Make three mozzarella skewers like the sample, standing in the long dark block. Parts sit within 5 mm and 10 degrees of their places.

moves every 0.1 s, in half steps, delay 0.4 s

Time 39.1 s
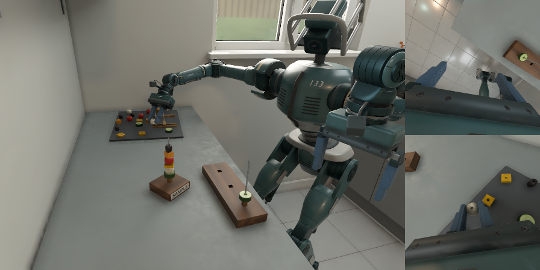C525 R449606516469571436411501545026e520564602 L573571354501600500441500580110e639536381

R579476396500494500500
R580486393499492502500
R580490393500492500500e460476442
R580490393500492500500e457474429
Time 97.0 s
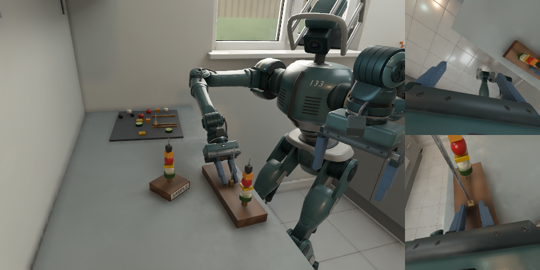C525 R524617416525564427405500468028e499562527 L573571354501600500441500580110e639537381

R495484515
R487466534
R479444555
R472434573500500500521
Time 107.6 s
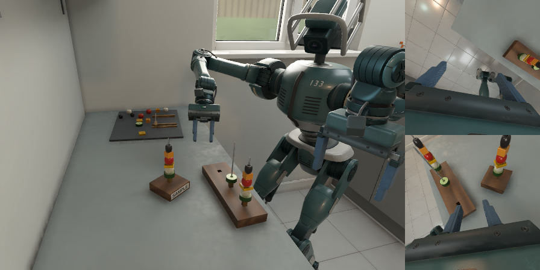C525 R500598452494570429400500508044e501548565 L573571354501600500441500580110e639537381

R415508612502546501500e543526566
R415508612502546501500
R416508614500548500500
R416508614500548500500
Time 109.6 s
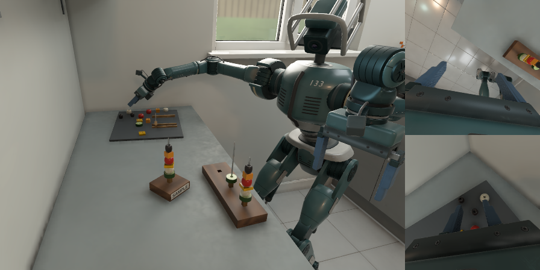C525 R409608576432571519527500596044e513559594 L573571354501600500441500580110e639537381

hold
hold
R498514499502500501497
R496526500
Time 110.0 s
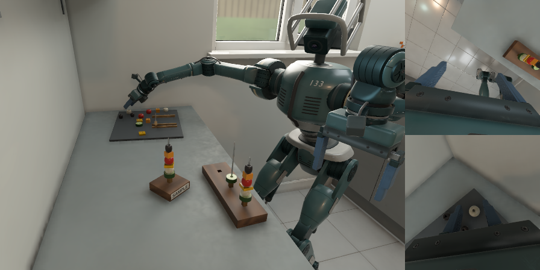C525 R405613581434571524535500594044e511560590 L573571354501600500441500580110e639537381

R498534499
R499532497500500500497
R500524500
R500512500500500500497
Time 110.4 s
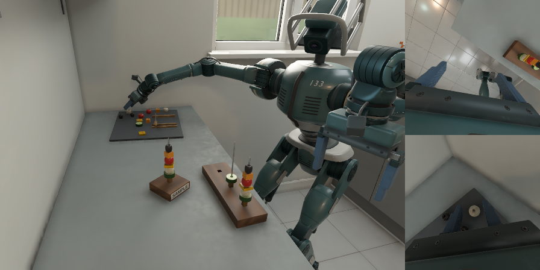C525 R404615581434571525535500594041e511560590 L573571354501600500441500580110e639537381

hold
R500502500500500500497
hold
R500500500500500500497
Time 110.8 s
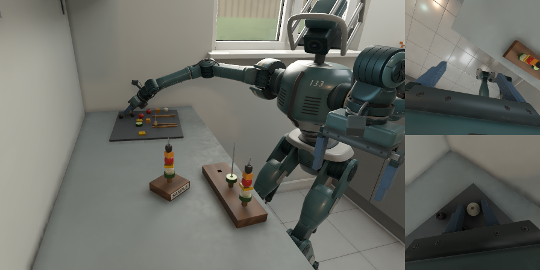C525 R404621581434570525535499594035e509561588 L573571354501600500441500580110e639537381

hold
R500498500500500500497
hold
R500500500500500500497
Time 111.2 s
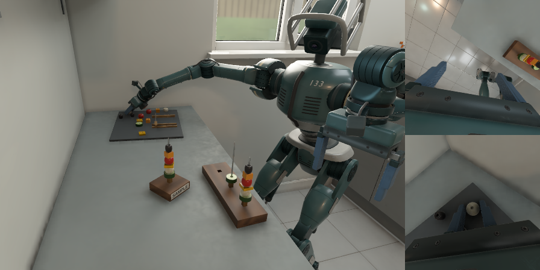C525 R404622581434570525535499594029e509562588 L573571354501600500441500580110e639537381

R500492500
R500470500
R504442496500498500500
R514414485500494500500e520476523
R530402463500488500500 Le501494503
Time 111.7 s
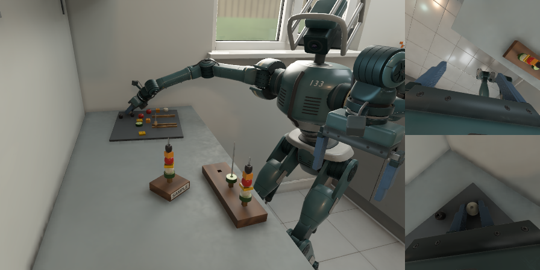C525 R404621581434570525535499594026e509562588 L573571354501600500441500580110e639537381

R554414437500478500500
R571438417500470500500
R581464404500468500500
R587478394500466500500
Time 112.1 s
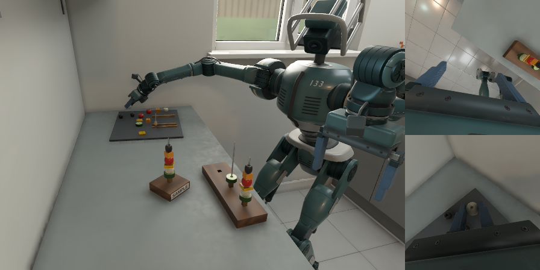C525 R405610580433571524533499594026e512559591 L573571354501600500441500580110e639537381

R589484393500464500500
R589486394498464499500
R589488393498464499500
R590488391501464498500
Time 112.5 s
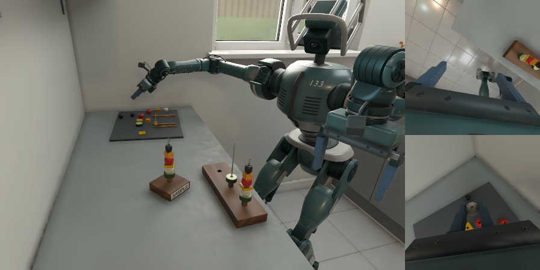C525 R420596563430571510514500599026e519559601 L573571354501600500441500580110e639536381

R590486391501462498500
R591486389499462497500
R589486390498464499500
R590486391500464500500e477474475
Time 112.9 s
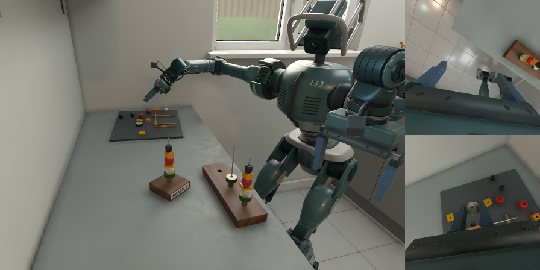C525 R439592541429570491488500599026e523562604 L573571354501600500441500580110e639536381

R590486391500462500500e471468468
R590484391499462497500e468462462
R589486393499464497500e463460448
R590484391500464500500e462456438
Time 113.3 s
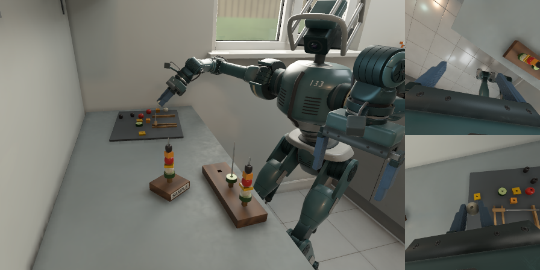C525 R461588514435570471459500591026e519558600 L573571354501600500441500580110e639536381

R590486391500462500500e463454430
R589484393498462499500e467456423
R589482393498464499500e469456415
R591484394501464498500e472458408
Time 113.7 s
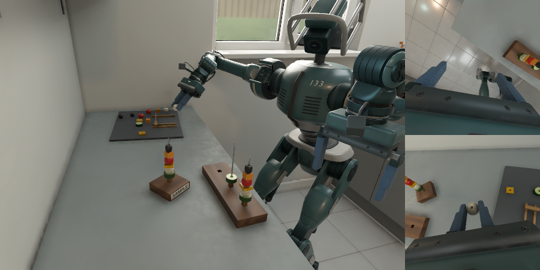C525 R478585494444570456438500579026e513552593 L573571354501600500441500580110e639536381

R589484393500464500500e479460403
R589484393498462499500e487464402
R589482394498464499500e493470398
R581484395500466500500e498476396
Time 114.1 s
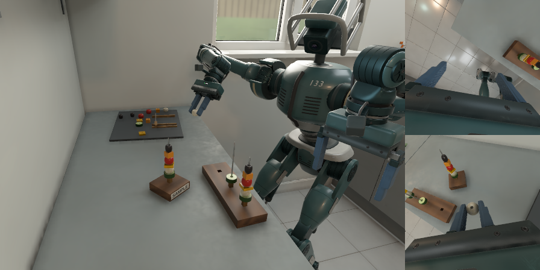C525 R497581471458570443419500559026e506542576 L573570354501600500441500580110e639536381

R564488394500470500500e503486396
R542488403498478499500e507492410
R516494423
R499496448
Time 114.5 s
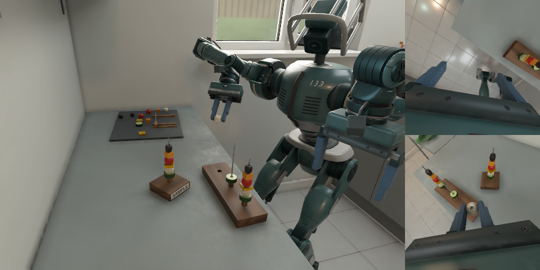C525 R517578448475570434406500535026e503534554 L573570354501600500441500580110e639536381

R494498477
hold
R497500501
R500500500500498500500
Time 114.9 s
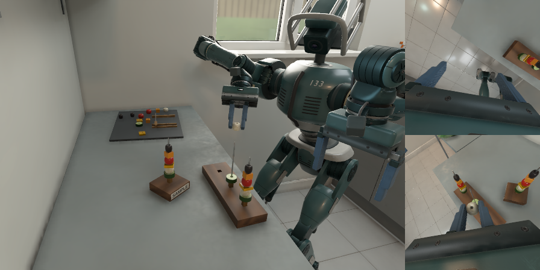C525 R527576427486571431402500520026e505531534 L573571354501600500441500580110e639536381

hold
hold
R495504484
R492508467
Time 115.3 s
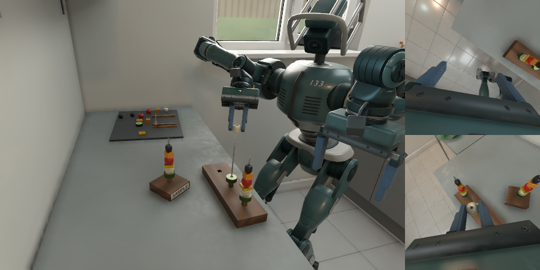C525 R526575424486570430402500520026e505532531 L573571354501600500441500580110e639536381

R490508457
R490504457
R494506468
R497508483
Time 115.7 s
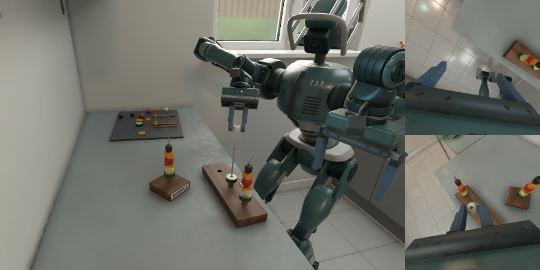C525 R526576423487570430402501519026e505532530 L573570354501600500441500580110e639536381

R498516495
R500524500
R502544501
R500562500e495522493
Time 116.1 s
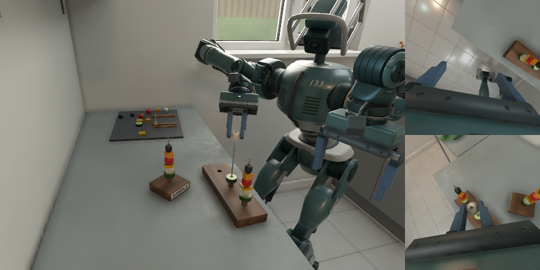C525 R524577415487571430402500519026e506534523 L573571354501600500441500580110e639536381

R500584500e492534489
R500594500e489548486
R500586500e490546488
R500564500e494538490
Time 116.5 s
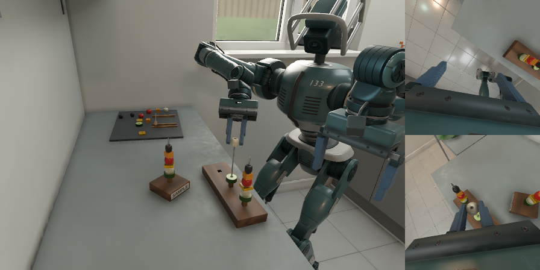C525 R524585414487571430402500519026e505538521 L573571354501600500441500580110e639536381

R502542501e496526494
R500526500500500500516e499512497
R500512500
hold
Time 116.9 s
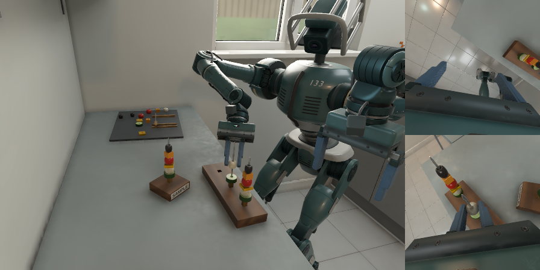C525 R524602414487571430402500519026e504545519 L572570354501600500441500580110e639536381

hold
hold
hold
R503486517
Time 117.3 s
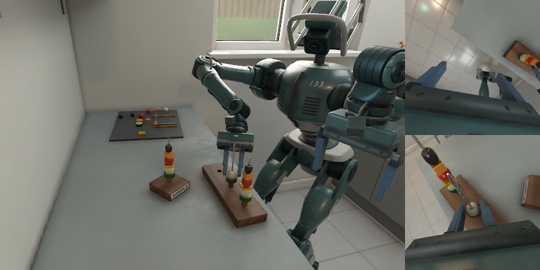C525 R524608414487571430402500519041e503549518 L573571354501600500441500580110e639536381

R504474538500502500500
R490464564500508500503
R470464583501514498500e486472582
R440476593503522499500e487478592
R418490597504528500500e490492596
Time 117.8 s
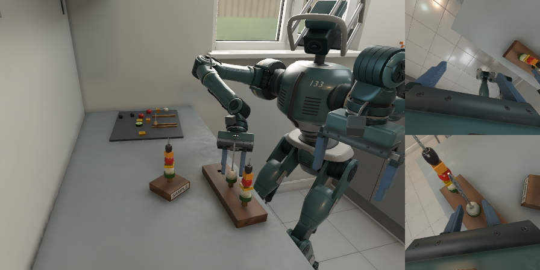C525 R524607415487571430402500519042e503548519 L573571354501600500441500580110e639536381

R407496597505530498500e496500598
R404498597505532498500e502502595
R404496597505532498500e507506593
R405496596504532497500e512508589
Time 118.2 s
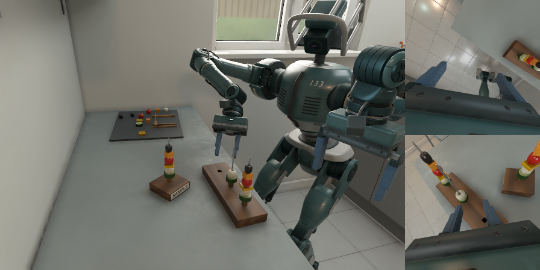C525 R518600432480571432404500529045e500543535 L573570354501600500441500580110e639536381

R405498596504532497500e517508582
R405498596505532498500
R405496596505532498500
R404494597504532497500
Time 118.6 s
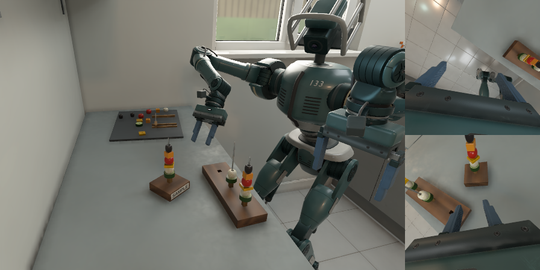C525 R498599453466573441413500550045e500544556 L573571354501600500441500580110e639536381

R406496598504532497500e522512554
R407496597504532497500
R406496594504534497500
R406498594502534496500
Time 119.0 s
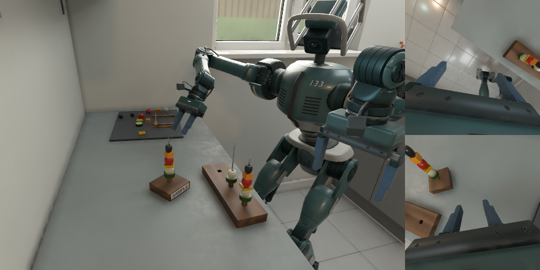C525 R477599473455576453428500569045e504547573 L573571354501600500441500580110e639536381

R407504597502532496500
R411514592502530496500e507506513
R428544573503524499500
R451570549503516499500
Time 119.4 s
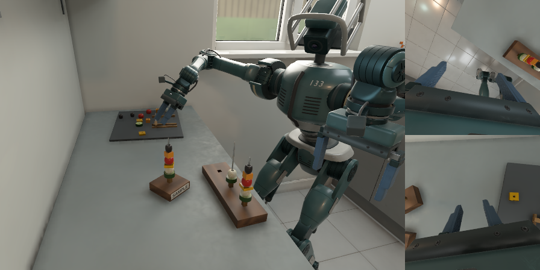C525 R457598494447578466446500584045e508550584 L573571354501600500441500580110e639536381

R475576528501510498500
R490558511
R499530502
R501510498
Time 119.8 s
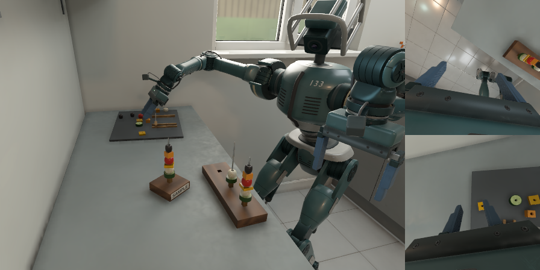C525 R439602513443580479466501594045e510553587 L573571354501600500441500580110e639536381

hold
hold
R496510496500500500497
R493522492500498500500
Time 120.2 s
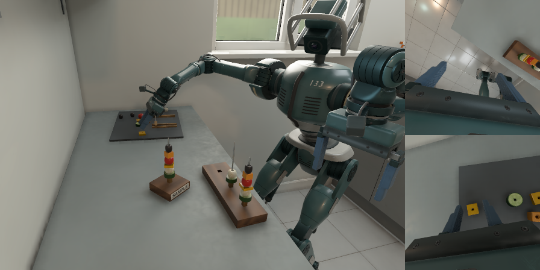C525 R435614517443580482470500595045e509556587 L573571354501600500441500580110e639536381

R496530494
R499530497499500502497
R500522500499500502500
R500514500500500500497
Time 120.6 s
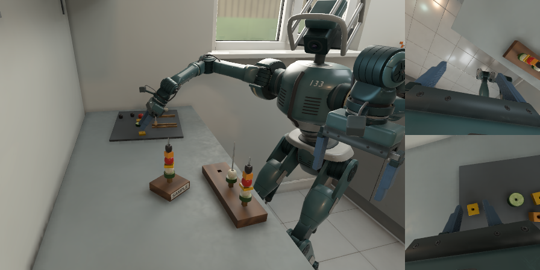C525 R435615517443580482470500595043e508556586 L573571354501600500441500580110e639536381

hold
R500500500500500500497
hold
R500500500500500500497
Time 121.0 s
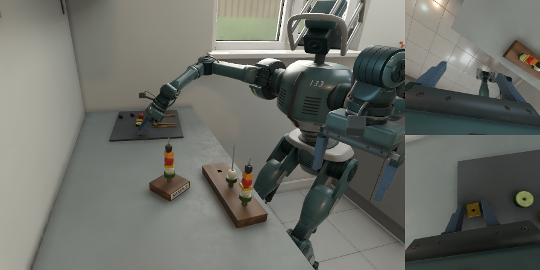C525 R434621516443580481469500595039e507557585 L573571354501600500441500580110e639536381

hold
R500500500500500500497
hold
R500500500500500500497
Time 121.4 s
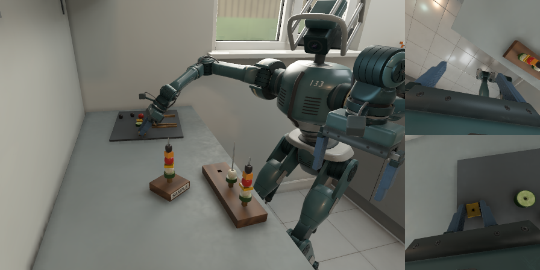C525 R434622516443580481469500595033e507558585 L573571354501600500441500580110e639536381

R500490500
R500470500
R504442496e504482504
R513416487e506474505
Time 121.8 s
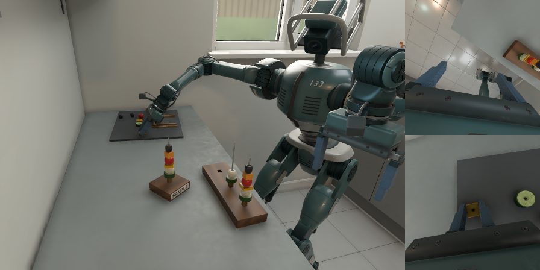C525 R434622516443580481469500595027e507558585 L573571354501600500441500580110e639536381

R530404470e504468500
R553412448
R570432428
R582456416
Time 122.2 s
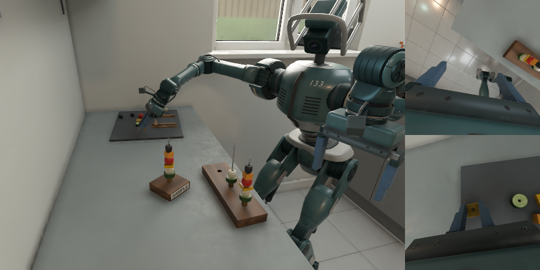C525 R435613515443580481469500595027e508556585 L572570354501600500441500580110e639536381

R587470411
R589474411e481464439
R590476409501498498500e482460428
R589476411e487456420
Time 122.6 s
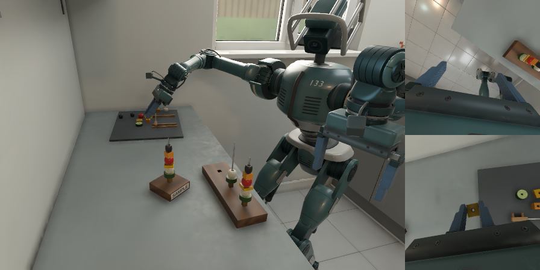C525 R447596503443580481469500595027e508549583 L573571354501600500441500580110e639536381

R589478411
R589476411
R589476411
R589476411e510462395
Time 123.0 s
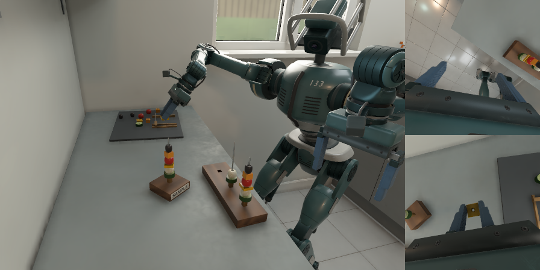C525 R467590483443580481469500595027e504542570 L573571354501600500441500580110e639536381

R590476409e520462394
R588474410e527468393
R588476410e535474394
R589476411
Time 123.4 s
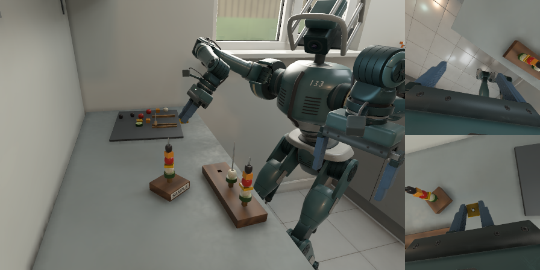C525 R486585464443580481469500595027e503534550 L573571354501600500441500580110e639536381

R589476411
R589476411
R586478413
R580480419500498500500
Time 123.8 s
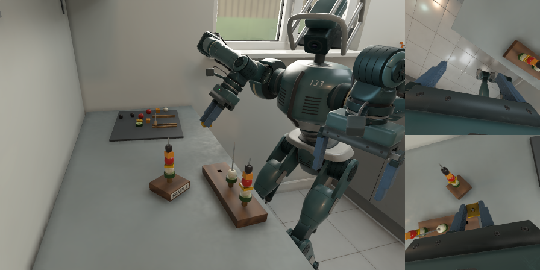C525 R505579445443580481469500595027e509527527 L573571354501600500441500580110e639536381

R565494436
R539516462
R516526481
R504516493
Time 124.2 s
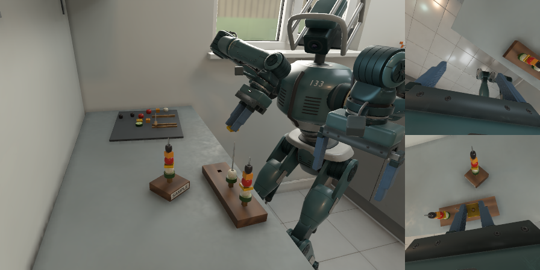C525 R524574426443580481469500595027e521524505 L573571354501600500441500580110e639536381

hold
hold
hold
R484500496
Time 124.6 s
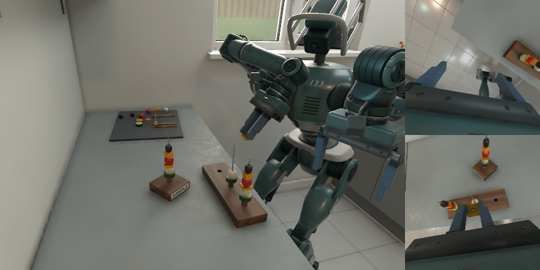C525 R532577418443580481468500595027e529526495 L572571354501600500441500580110e639536381

R469500491
R459500488
R459502488
R470504492
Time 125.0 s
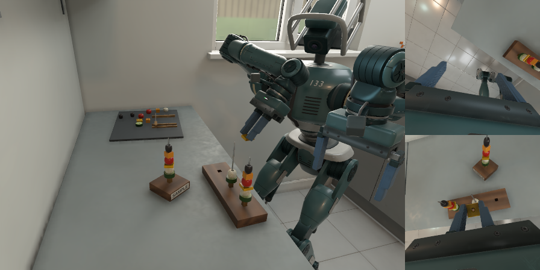C525 R532577418443580481468500595027e529526495 L573571354501600500441500580110e639536381

R485508495
R495516497
R498526499
R500544500
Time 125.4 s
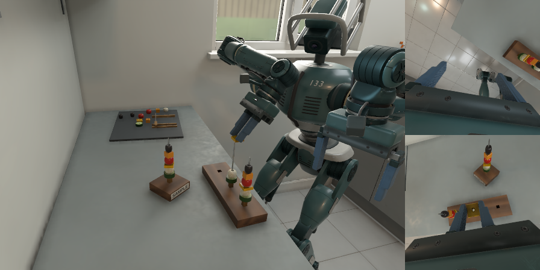C525 R524577416443580481468500595027e528528495 L573571354501600500441500580110e639536381

R500562500
R503578499
R502584501e495532488
R502570501e496528489
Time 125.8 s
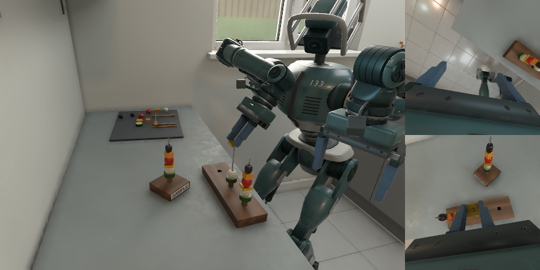C525 R522582415443580481468500595027e527530495 L573571354501600500441500580110e639536381

R500546500500500500515e496520494
R500524500e499510497
R500508500
hold
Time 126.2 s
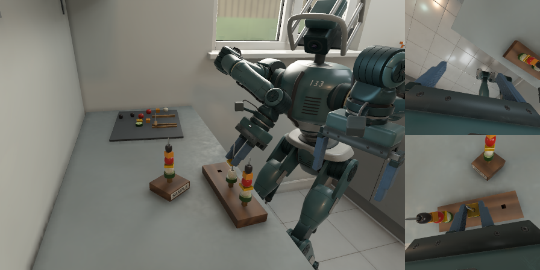C525 R522600415443580481468500595027e525538492 L573571354501600500441500580110e639536381

hold
hold
R513482504
R524460510500500500503
